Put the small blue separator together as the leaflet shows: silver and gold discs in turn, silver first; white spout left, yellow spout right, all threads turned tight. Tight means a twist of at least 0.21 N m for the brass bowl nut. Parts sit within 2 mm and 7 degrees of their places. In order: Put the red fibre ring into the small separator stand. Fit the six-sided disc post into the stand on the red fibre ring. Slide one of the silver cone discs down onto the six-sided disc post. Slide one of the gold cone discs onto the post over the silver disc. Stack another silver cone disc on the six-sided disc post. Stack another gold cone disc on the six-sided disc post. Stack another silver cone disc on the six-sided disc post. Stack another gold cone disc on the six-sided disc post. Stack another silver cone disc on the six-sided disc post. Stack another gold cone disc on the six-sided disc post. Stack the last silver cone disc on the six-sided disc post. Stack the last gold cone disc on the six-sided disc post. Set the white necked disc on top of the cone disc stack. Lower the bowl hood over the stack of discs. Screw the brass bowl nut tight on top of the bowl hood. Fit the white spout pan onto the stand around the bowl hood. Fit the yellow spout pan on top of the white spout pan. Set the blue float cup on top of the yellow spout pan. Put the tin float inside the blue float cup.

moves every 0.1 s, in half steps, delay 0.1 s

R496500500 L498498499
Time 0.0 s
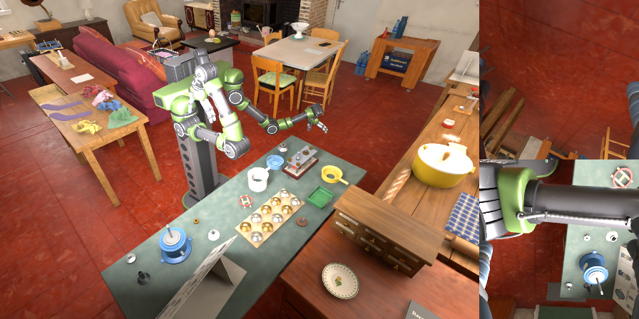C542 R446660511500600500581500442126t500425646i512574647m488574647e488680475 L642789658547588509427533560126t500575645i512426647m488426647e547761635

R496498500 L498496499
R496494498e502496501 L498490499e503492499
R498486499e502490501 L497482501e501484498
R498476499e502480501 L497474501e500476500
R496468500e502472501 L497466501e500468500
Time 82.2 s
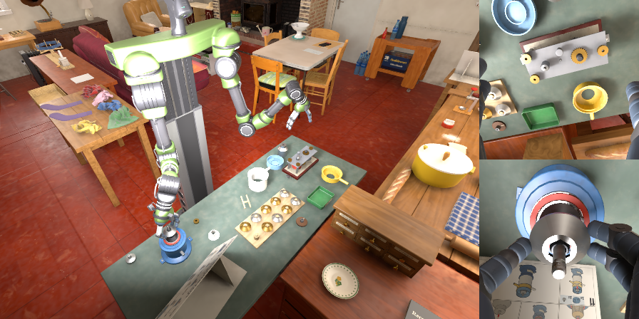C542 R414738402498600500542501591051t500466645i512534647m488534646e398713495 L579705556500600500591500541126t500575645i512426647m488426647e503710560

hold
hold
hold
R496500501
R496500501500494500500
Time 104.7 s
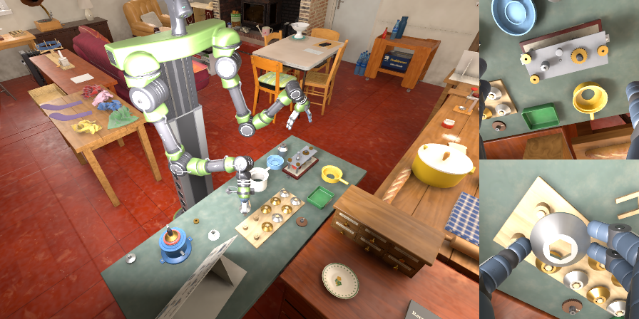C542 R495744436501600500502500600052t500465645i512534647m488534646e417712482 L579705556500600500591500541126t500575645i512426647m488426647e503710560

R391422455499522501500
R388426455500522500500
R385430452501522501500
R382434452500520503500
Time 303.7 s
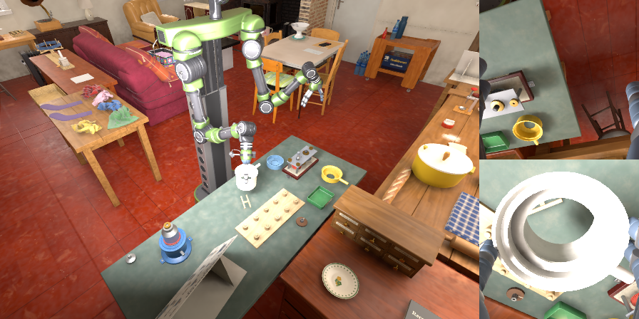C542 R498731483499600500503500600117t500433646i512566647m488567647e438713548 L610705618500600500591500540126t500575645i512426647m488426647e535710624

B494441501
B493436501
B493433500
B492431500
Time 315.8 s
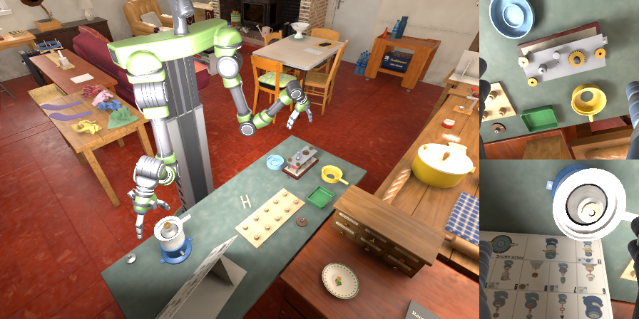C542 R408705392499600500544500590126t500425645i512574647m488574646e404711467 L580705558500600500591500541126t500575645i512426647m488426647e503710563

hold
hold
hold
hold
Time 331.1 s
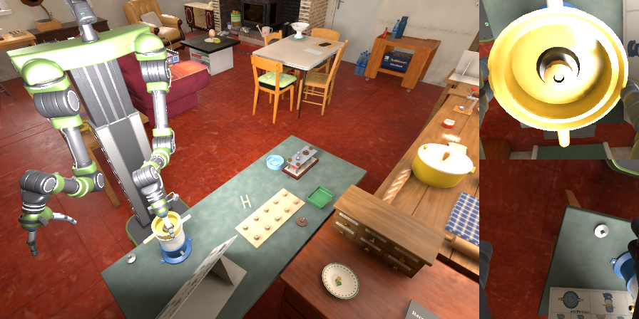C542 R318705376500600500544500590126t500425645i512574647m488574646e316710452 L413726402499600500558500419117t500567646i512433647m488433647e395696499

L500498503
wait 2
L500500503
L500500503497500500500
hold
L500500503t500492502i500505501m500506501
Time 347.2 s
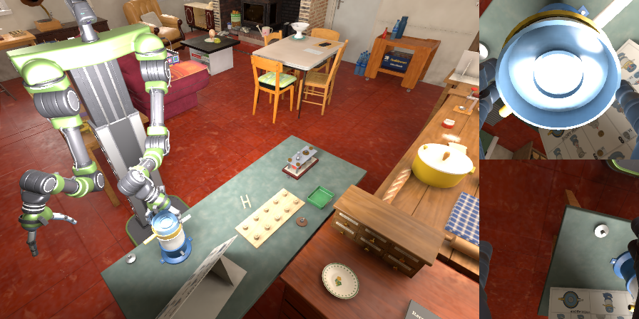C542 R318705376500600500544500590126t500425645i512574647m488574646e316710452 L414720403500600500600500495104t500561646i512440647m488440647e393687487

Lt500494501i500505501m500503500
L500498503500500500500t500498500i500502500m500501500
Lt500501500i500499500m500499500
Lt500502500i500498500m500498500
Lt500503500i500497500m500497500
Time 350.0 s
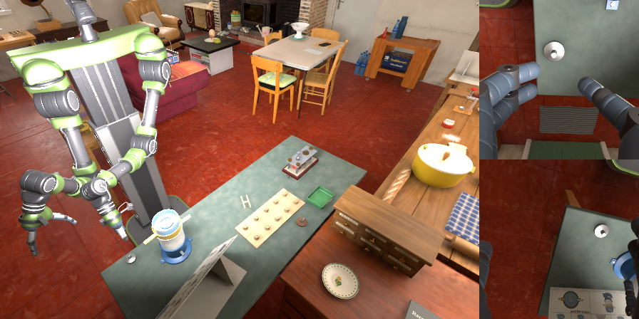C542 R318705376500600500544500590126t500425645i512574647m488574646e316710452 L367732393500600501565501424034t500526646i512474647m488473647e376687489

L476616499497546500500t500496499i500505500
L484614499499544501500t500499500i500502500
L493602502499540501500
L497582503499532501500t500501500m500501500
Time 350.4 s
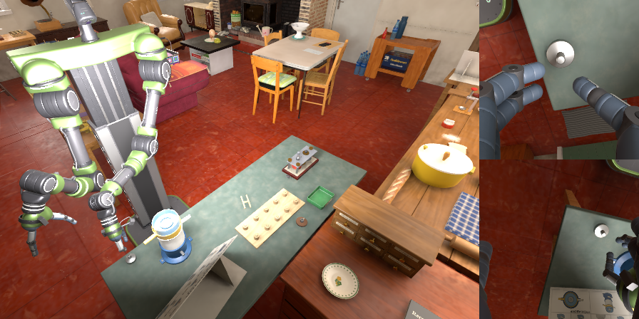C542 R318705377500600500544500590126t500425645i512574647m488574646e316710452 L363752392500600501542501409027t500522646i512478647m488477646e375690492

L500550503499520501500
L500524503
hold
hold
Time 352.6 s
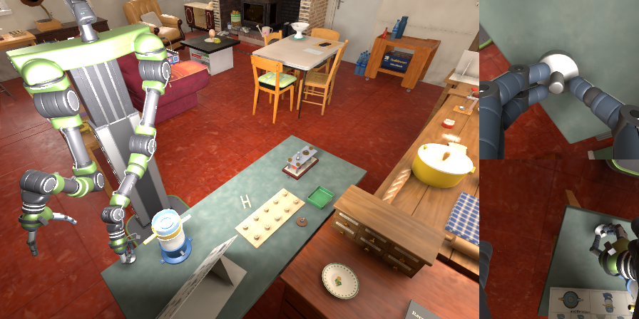C542 R318705376500600500544500590126t500425645i512574647m488574646e316710452 L362772391500600500521500402018t500518645i512483647m488482646e376685487

Lt500495500i500506500m500505500
Lt500495500i500506500m500505500
Lt500497500i500506500m500505500
Lt500501500i500500499m500502500
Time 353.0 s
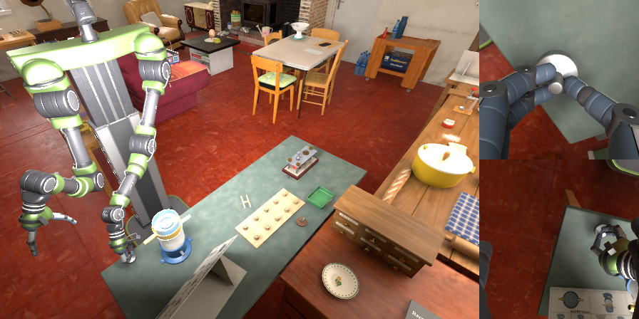C542 R318705376500600500544500590126t500425645i512574647m488574646e316710452 L362772391500600500521500402007t500512646i512489647m488488647e376685487

Lt500496498i500504498m500502499
Lt500492497i500506497m500504498
Lt500493497i500505498m500503498
Lt500495498
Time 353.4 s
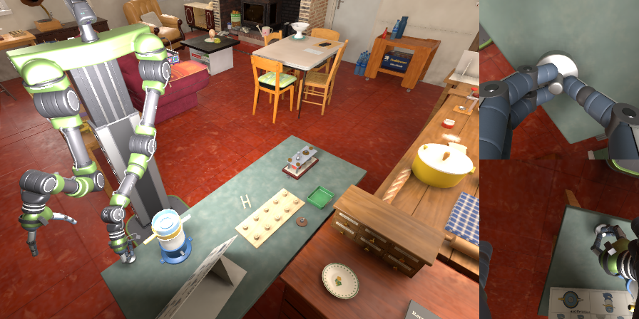C542 R318705376500600500544500590126t500425645i512574647m488574646e316710452 L362772391500600500521500402004t500511645i512490647m488490647e376685487

hold
Lm500503499
hold
hold
L503462503500498500500
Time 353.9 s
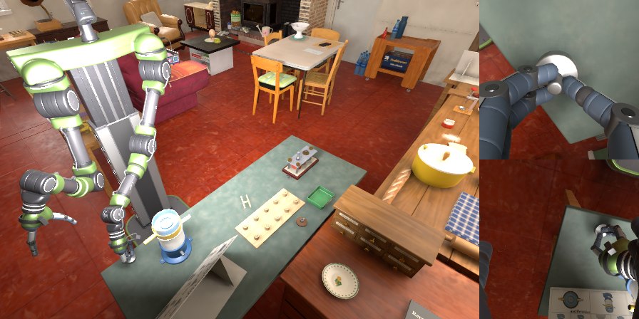C542 R318705376500600500544500590126t500425645i512574647m488574646e316710452 L362772391500600500521500402003t500510645i512491647m488489646e376685487

L507426504500494500500
L517388505499490501500
L527372509499486501500
L538366512500484500500t500495498i500505498m500504499
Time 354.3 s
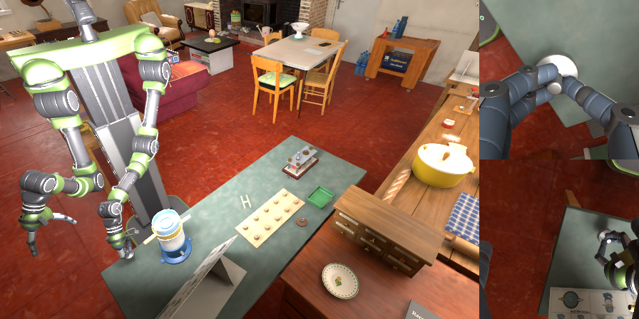C542 R318705376500600500544500590126t500425645i512574647m488574646e316710452 L363763391500600500524500403003t500510645i512491647m488489646e377689491

L547368515500484500500t500494498
L557370516501484499500i500506498
L564374517501484499500m500504498
L570374517501484499500
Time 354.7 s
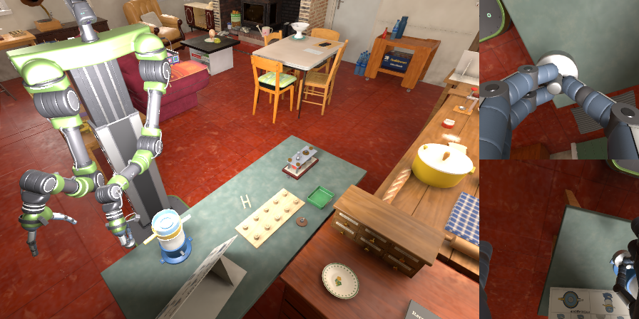C542 R318705376500600500544500590126t500425645i512574647m488574646e316710452 L372738393500600500534500406003t500510645i512491647m488489647e380693495

L574378519500484500500
L579382519500484500500
L585386521500484500500
L591392524501484499500
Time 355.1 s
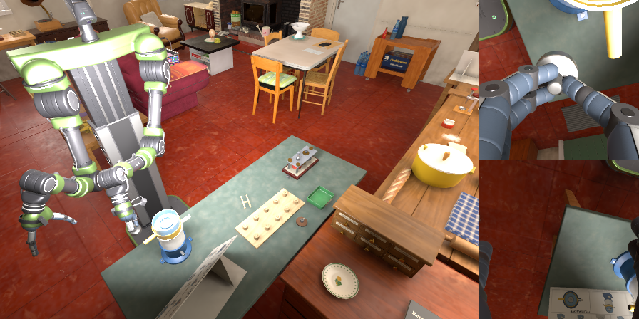C542 R318705376500600500544500590126t500425645i512574647m488574646e316710452 L384718395500600499542499409003t500510645i512491647m488490646e384692493

L598400525501486499500
L605414527501486499500
L612436528500484500500
L601492525500484500500
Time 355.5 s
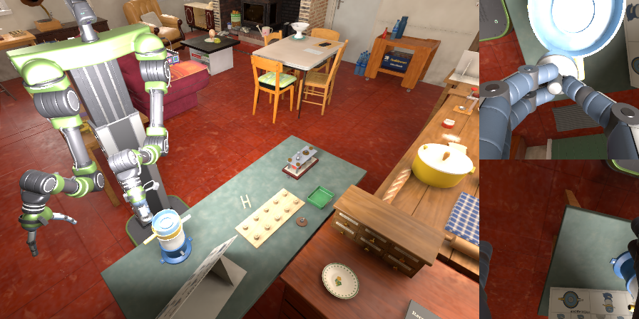C542 R318705376500600500544500590126t500425645i512574647m488574646e316710452 L399703399500600499549499413003t500510645i512491647m488490646e390689490

L581546520500484500500
L548580513501488499500
L523580508500490500500
L506552506500494500500
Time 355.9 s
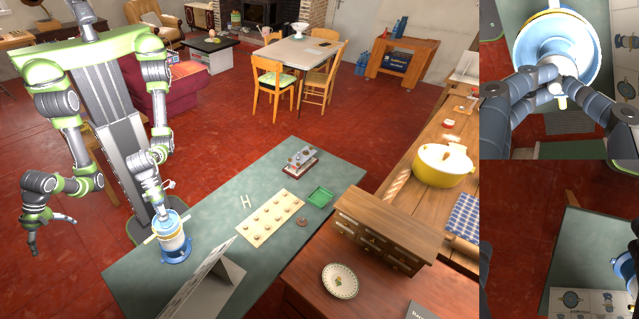C542 R319705377500600500544500590126t500425645i512574647m488574646e316710452 L414706402500600500557500418003t500510645i512491647m488490646e396691492

hold
L500506503
hold
hold
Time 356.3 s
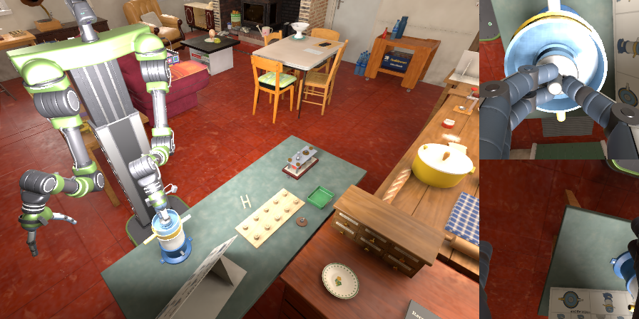C542 R318705376500600500544500590126t500425645i512574647m488574646e316710452 L414713402500600500559500419003t500510645i512491647m488490646e396693495

hold
L499500504
L499504504
L500506503
L500506503
L501506504
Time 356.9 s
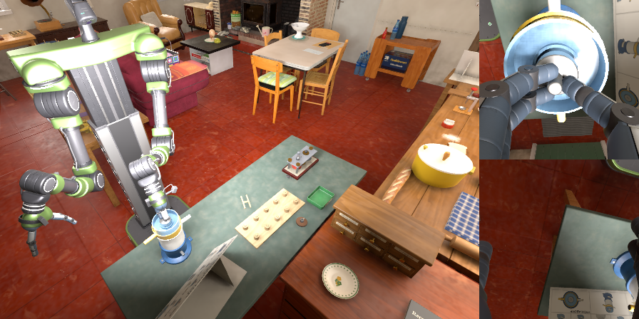C542 R318705376500600500544500590126t500425645i512574647m488574646e316710452 L414714402500600500559500419003t500510645i512491647m488490646e396693495

L501508504
L500506503
L500506503
hold
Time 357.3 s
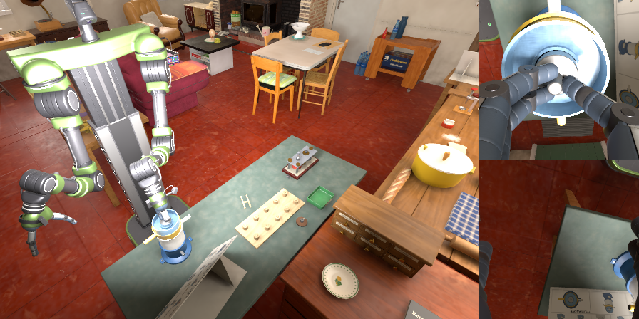C542 R318705376500600500544500590126t500425645i512574647m488574646e316710452 L414715402500600500559500419003t500510645i512491647m488490646e396694496

hold
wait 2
L499500501
hold
hold
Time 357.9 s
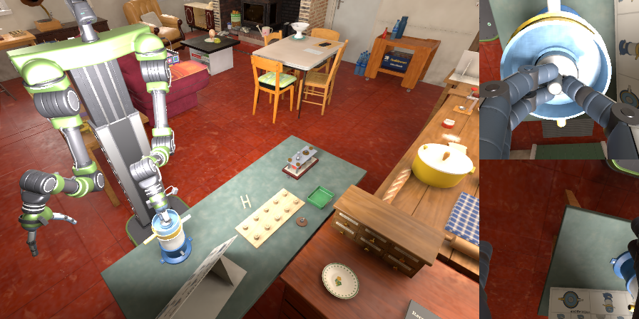C542 R318705376500600500544500590126t500425645i512574647m488574646e316710452 L414716402500600500559500419003t500510645i512491647m488490646e396694496

Li500505498
Lt500499498i500501498m500501499
L500500503t500506500i500494499m500494500
Lt500511501i500489500m500490501
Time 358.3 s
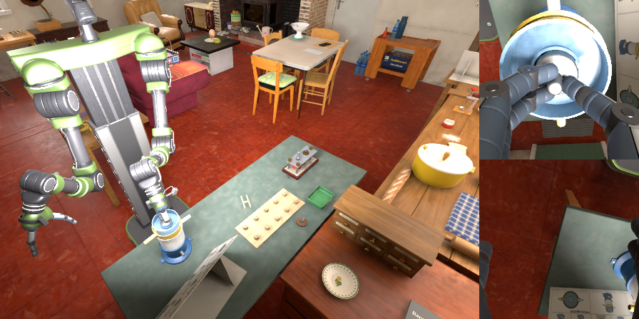C542 R318705376500600500544500590126t500425645i512574647m488574646e316710452 L414716402500600500559500419003t500510645i512491647m488490646e396694496

Lt500511501i500489501m500490501
L500498503
Lt500503500i500497500m500497500
hold
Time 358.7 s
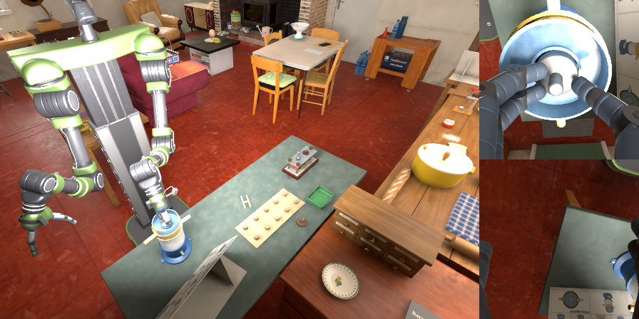C542 R318705376500600500544500590126t500425645i512574647m488574646e316710452 L414716402500600500559500419024t500521646i512480647m488480647e396694496

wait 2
L500472508
L499448518t500504500i500496500m500496500
L494434547t500512500i500488500m500488500
L487438579t500520500i500480500m500480500
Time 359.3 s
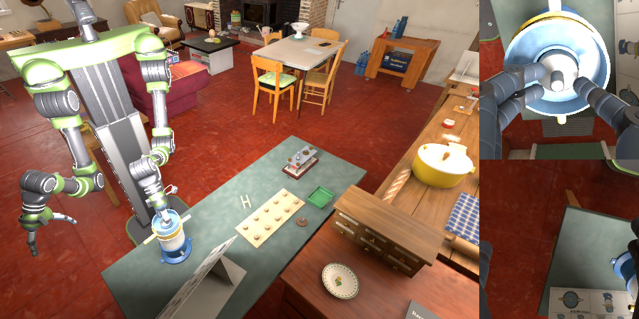C542 R318705376500600500544500590126t500425645i512574647m488574646e316710452 L414715402500600500559500419026t500522646i512479647m488479647e396694495

L482452605t500518500i500482500m500482500
L481464618
L481476623
L481484623
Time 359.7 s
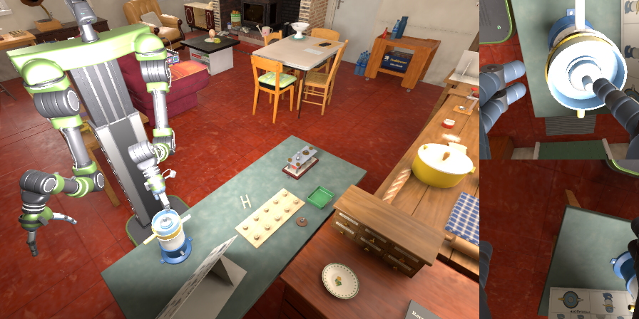C542 R318705377500600500544500590126t500425645i512574647m488574646e316710452 L412704417500600499559499419066t500543646i512459647m488459647e395699502

L483490609
L486494589
L491498558
hold
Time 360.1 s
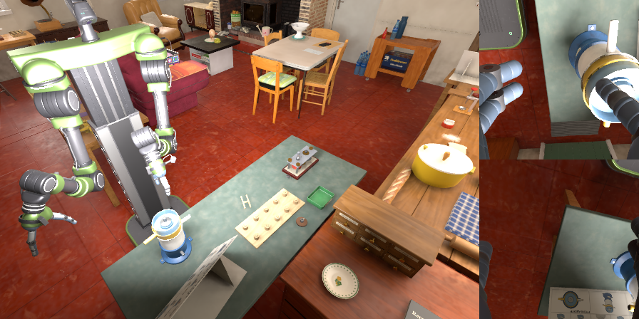C542 R318705377500600500544500590126t500425645i512574647m488574646e316710452 L409702435500600499559499419070t500544646i512458647m488457647e393705513

L499500513
L500500506501498499500
hold
L500498503
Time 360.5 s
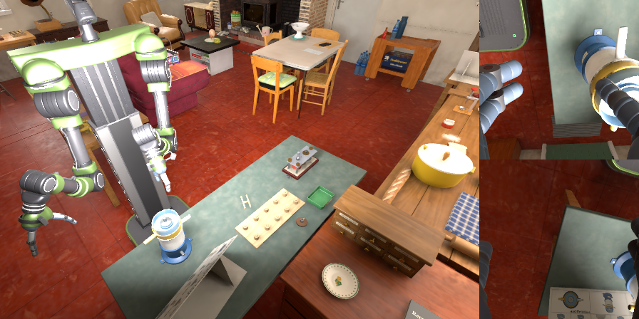C542 R318705376500600500544500590126t500425645i512574647m488574646e316710452 L408702439500600500559500419070t500544646i512457647m488457647e393706516

hold
hold
hold
hold
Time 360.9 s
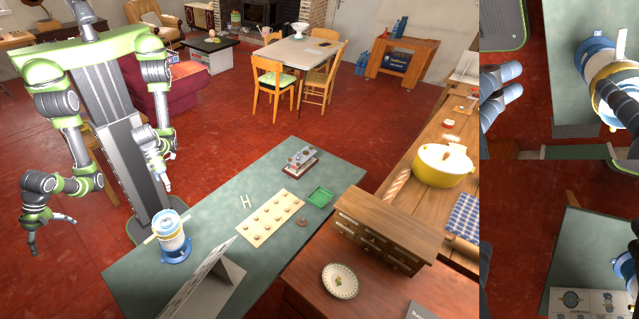C542 R318705377500600500544500590126t500425645i512574647m488574646e316710452 L408702439501600500560500420070t500544646i512457647m488457647e393706515

hold
hold
hold
hold
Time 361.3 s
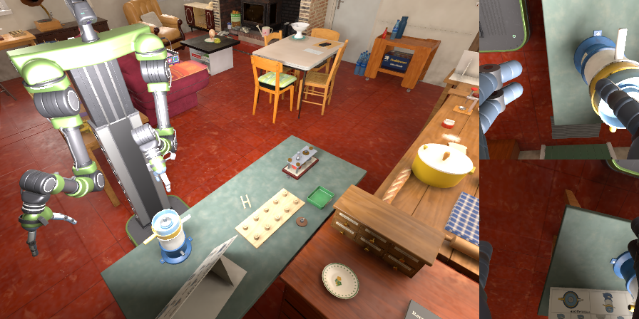C542 R318705376500600500544500590126t500425645i512574647m488574646e316710452 L408702439501600500560500420070t500544646i512457647m488457647e393706515

done
